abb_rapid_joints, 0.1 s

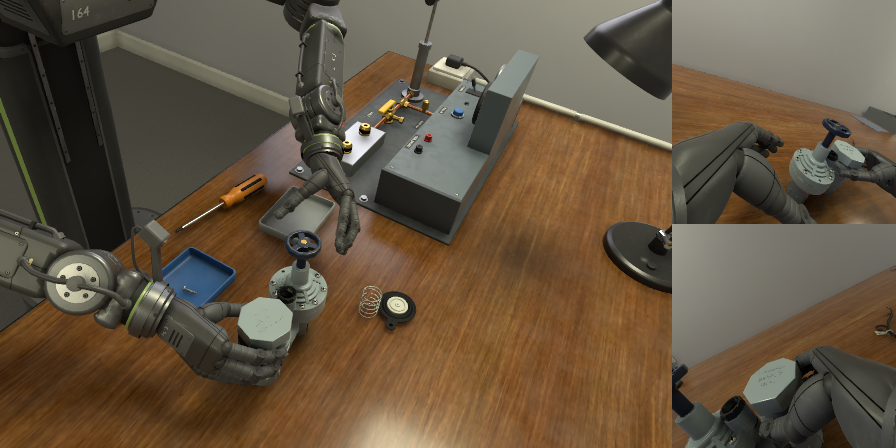R joints 46 58 -64 81 22 -4 123, 654 -297 79, 49 77 -41, 84 -54 0, 53, tips 12 9 105, 17 74 105, 3 74 105, -11 67 102, -23 69 92. L joints 72 15 -94 74 27 -13 123, 615 -137 107, -2 -88 -47, -100 2 0, 81, tips 13 10 103, 18 -89 104, 3 -90 105, -11 -90 102, -24 -88 86. Torso joints 638. Camera 840 -581 566, -29 69 -67, 87 49 12
T_ROB_R: MoveAbsJ [45.6,57.9,-64.1,81.3,22.0,-4.2,123.5], vmax, fine, tool0;
T_ROB_R: g_MoveTo 52.6;
T_ROB_R: Set_thumb [12.2,8.9,104.7];
T_ROB_R: Set_index [17.0,73.8,105.4];
T_ROB_R: Set_middle [3.0,74.4,105.3];
T_ROB_R: Set_ring [-10.7,67.5,101.7];
T_ROB_R: Set_little [-22.9,69.1,92.0];
T_ROB_L: MoveAbsJ [71.7,14.8,-94.1,73.6,27.5,-13.3,123.0], vmax, fine, tool0;
T_ROB_L: g_MoveTo 80.6;
T_ROB_L: Set_thumb [12.6,10.3,103.3];
T_ROB_L: Set_index [17.7,-89.0,104.3];
T_ROB_L: Set_middle [3.3,-89.5,105.3];
T_ROB_L: Set_ring [-10.5,-90.1,102.1];
T_ROB_L: Set_little [-23.7,-87.9,85.7];
Set_torso [637.5];

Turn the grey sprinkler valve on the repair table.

T_ROB_R: MoveAbsJ [66.8,57.9,-94.3,72.5,25.1,14.2,129.8], vmax, fine, tool0;
T_ROB_R: g_MoveTo 38.0;
T_ROB_R: Set_thumb [15.7,45.3,94.5];
T_ROB_R: Set_index [16.8,51.1,102.5];
T_ROB_R: Set_middle [3.4,61.4,103.5];
T_ROB_R: Set_ring [-10.4,63.7,101.2];
T_ROB_L: MoveAbsJ [71.7,14.8,-94.1,73.7,27.5,-13.3,123.0], vmax, fine, tool0;
